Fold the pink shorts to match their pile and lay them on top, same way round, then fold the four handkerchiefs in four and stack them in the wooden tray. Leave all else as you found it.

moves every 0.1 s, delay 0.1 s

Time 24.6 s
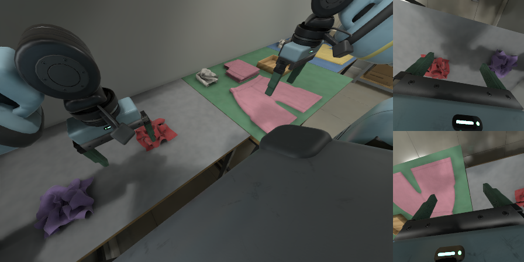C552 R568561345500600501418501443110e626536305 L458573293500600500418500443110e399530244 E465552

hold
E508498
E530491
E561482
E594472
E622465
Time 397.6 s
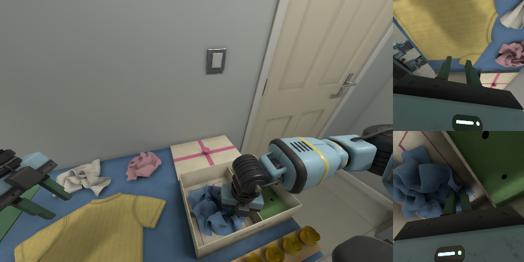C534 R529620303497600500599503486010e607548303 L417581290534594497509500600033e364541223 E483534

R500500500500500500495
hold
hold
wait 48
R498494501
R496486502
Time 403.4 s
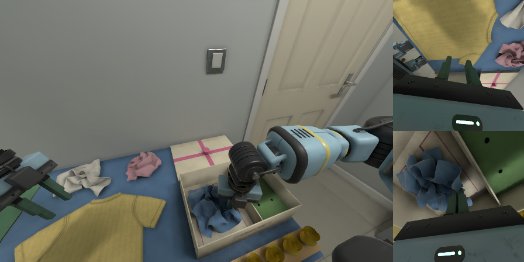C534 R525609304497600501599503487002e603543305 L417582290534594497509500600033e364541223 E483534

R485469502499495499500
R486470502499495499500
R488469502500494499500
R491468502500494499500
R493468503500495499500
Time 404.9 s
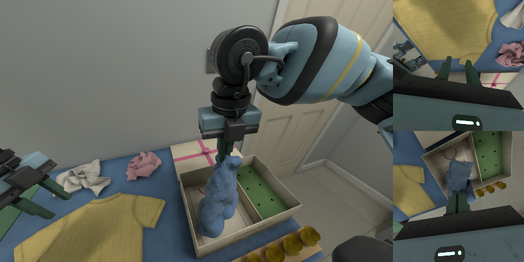C534 R514556306503600501599497517002e588516307 L417581290534594497509500600033e364541223 E483534

R496467499501495494500
R496467499501495494500
R496470499502496494500
R496473499502496495500
R496478499501497496500
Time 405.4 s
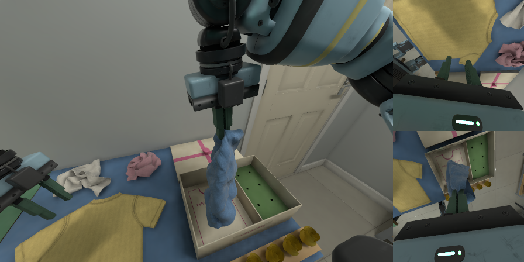C534 R512539306514599504596485525002e578506304 L417582290534594497509500600033e364541223 E483534

R497484500500498497500
R499491500500499498500
hold
hold
hold
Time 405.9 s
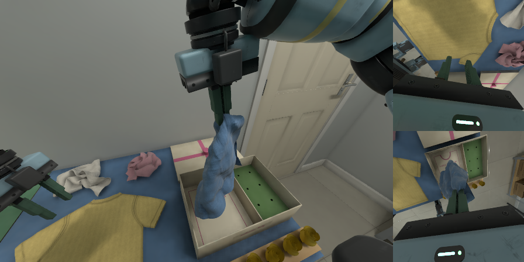C534 R511531306519598506594480529002e574501302 L417582290534594497509500600033e364541223 E483534

hold
hold
hold
hold
hold
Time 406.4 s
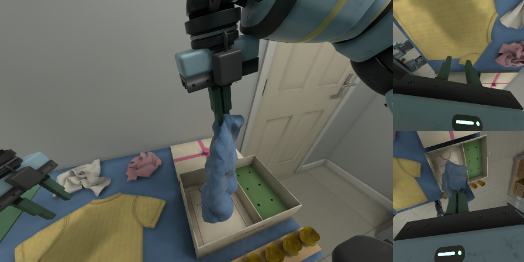C534 R510531306519598506594480528002e574501302 L417582290534594497509500600033e364541223 E483534

hold
hold
hold
hold
hold
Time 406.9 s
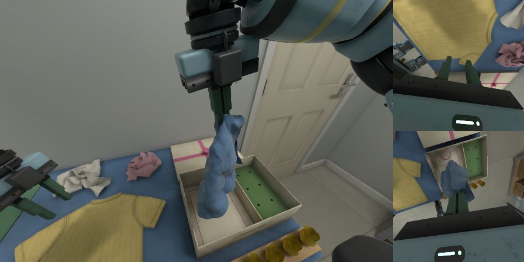C534 R510531306519598506594480528002e574501302 L417582290534594497509500600033e364541223 E483534

hold
hold
hold
hold
hold
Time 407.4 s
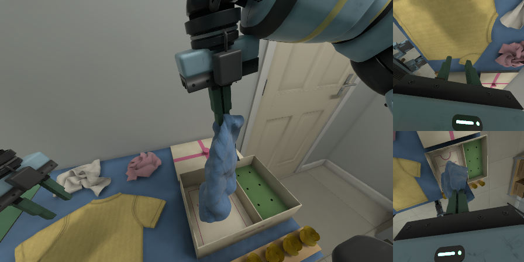C534 R511531306519598506594480528002e574501302 L417582290534594497509500600033e364541223 E483534

hold
hold
hold
hold
hold
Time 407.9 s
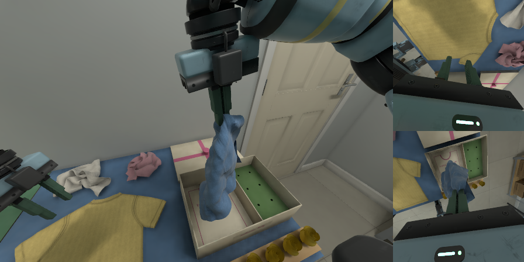C534 R510531306519598506594480528002e574501302 L417582290534594497509500600033e364541223 E483534

hold
hold
hold
B499501500
B498505500
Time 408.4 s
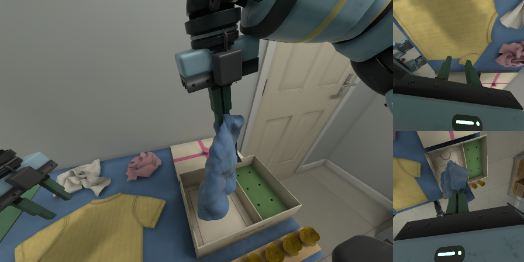C534 R510531306519598506594480528002e574501302 L417582290534594497509500600033e364541223 E483534

B497512499
B496520498
B494526498
B492530498
B492532498
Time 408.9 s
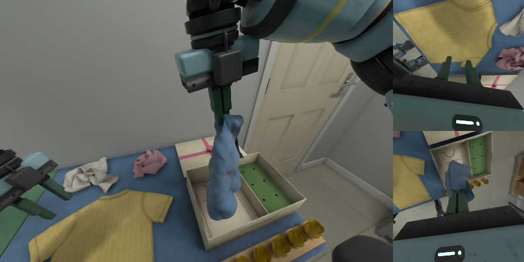C534 R510531306519598506594480529002e576501303 L417582290534594497509500600033e366541224 E483534

B492532497
B492531498
B493527498
B495522498
B497515499
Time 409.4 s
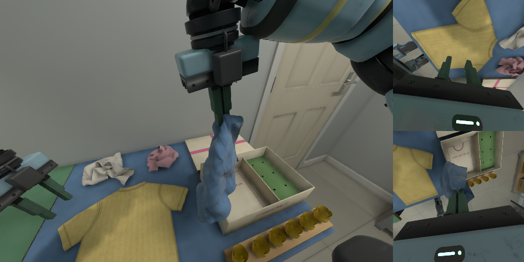C534 R511531306519598506594480528002e575501303 L417582291534594497509500600033e366541224 E483534

B498507500
B497503500
B492506500
B483513500
B474520500
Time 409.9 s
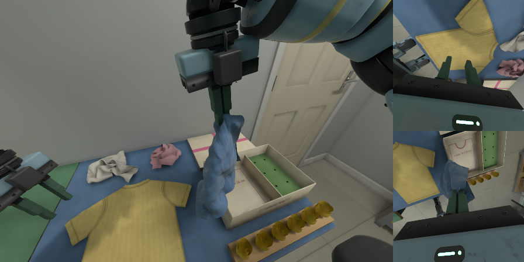C534 R510532306519598505594481529002e574501302 L417581290534594496509501600033e364541223 E483534

B467526500
B462531500
B459533499
B458534499
B458534500
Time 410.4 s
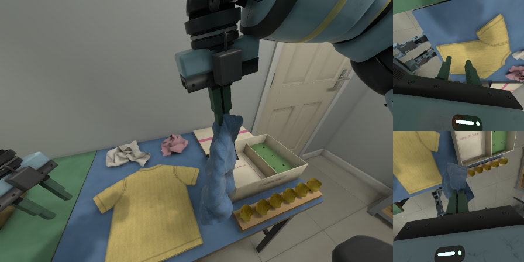C534 R510531306519598506594480528002e575501305 L417582290534594497509500600033e365541226 E483534

R500500500 B460533500
B463529500
B468525500
B475520500
B483513500
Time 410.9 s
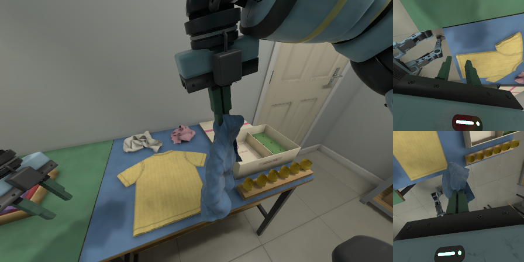C534 R510531306519598506594480528002e575501304 L417581291534594497509500600033e365541225 E483534

B492506500
B498502500
B501502500
B501504500
B500507500
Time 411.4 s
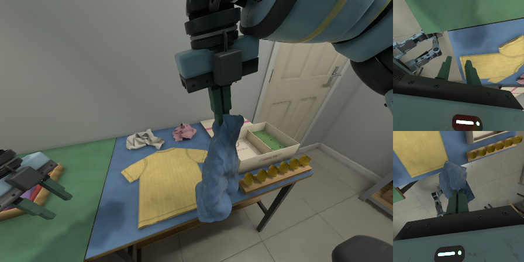C534 R510531306519598506594480528002e574501302 L417581290534594497509500600033e364541223 E483534

B499509500
B499511500
B500513500
B500515500
B500517500
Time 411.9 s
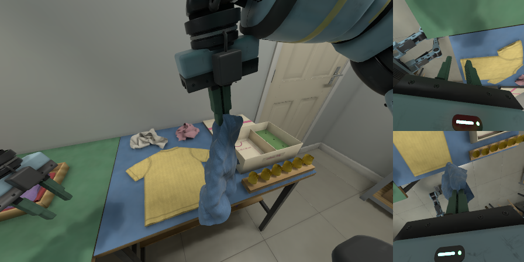C534 R510531306519598506594480528002e575501302 L417581290534594497509500600033e365541223 E483534

B500518500
B500520500
B500522500
B500524500
B500526500
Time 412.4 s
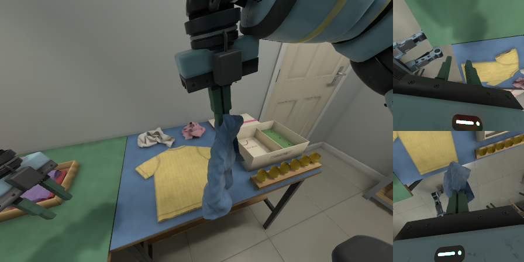C534 R510531306519598506594480529002e575501303 L417581290534594497509500600033e365541223 E483534

B500528500
B500529500
B500530499
B500532499
B500533500
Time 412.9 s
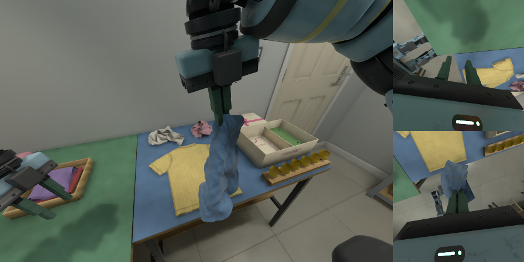C534 R510531306519598506594480528002e576501303 L417582290534594497509500600033e366541224 E483534

B500534500
B500535500
B500536500
B500537500
B500538500
